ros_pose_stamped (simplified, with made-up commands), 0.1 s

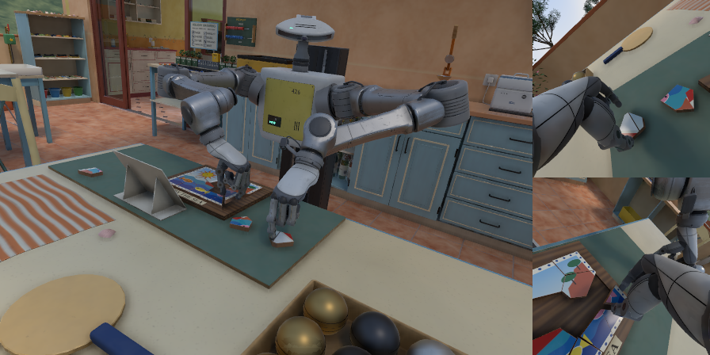R 609 151 56, 3 -7 -100, -29 95 -8, 15, tips 15 29 134, 16 72 136, 7 47 74, -11 45 65. L 662 350 53, 2 -1 -100, -99 -10 -2, 43, tips 12 -10 134, 16 -92 135, 7 -47 80, -11 -43 71. Base. Camera 1250 690 444, -77 -52 -37, -58 81 8
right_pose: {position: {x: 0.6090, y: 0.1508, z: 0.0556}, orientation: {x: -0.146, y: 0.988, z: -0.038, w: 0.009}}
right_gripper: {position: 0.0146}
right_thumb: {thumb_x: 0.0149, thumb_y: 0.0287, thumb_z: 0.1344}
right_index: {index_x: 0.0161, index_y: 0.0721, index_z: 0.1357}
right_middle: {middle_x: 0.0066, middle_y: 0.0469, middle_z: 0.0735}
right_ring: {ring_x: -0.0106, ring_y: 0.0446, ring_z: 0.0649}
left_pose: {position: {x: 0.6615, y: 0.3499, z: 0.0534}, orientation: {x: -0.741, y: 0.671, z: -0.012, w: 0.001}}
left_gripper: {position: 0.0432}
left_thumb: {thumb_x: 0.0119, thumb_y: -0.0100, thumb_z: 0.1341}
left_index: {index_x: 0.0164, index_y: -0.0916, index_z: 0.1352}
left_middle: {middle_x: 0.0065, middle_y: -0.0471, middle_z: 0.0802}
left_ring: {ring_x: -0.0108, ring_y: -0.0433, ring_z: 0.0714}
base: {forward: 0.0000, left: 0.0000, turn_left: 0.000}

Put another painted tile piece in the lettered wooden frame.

right_pose: {position: {x: 0.6090, y: 0.1510, z: 0.0556}, orientation: {x: -0.146, y: 0.989, z: -0.037, w: 0.010}}
right_gripper: {position: 0.0006}
right_thumb: {thumb_x: 0.0129, thumb_y: 0.0337, thumb_z: 0.1334}
right_index: {index_x: 0.0169, index_y: 0.0670, index_z: 0.1345}
right_middle: {middle_x: 0.0065, middle_y: 0.0470, middle_z: 0.0739}
right_ring: {ring_x: -0.0106, ring_y: 0.0446, ring_z: 0.0653}
left_pose: {position: {x: 0.6623, y: 0.3505, z: 0.0461}, orientation: {x: -0.755, y: 0.656, z: -0.007, w: 0.008}}
left_gripper: {position: 0.0433}
left_thumb: {thumb_x: 0.0120, thumb_y: -0.0101, thumb_z: 0.1336}
left_index: {index_x: 0.0164, index_y: -0.0912, index_z: 0.1352}
left_middle: {middle_x: 0.0065, middle_y: -0.0474, middle_z: 0.0807}
left_ring: {ring_x: -0.0106, ring_y: -0.0433, ring_z: 0.0719}
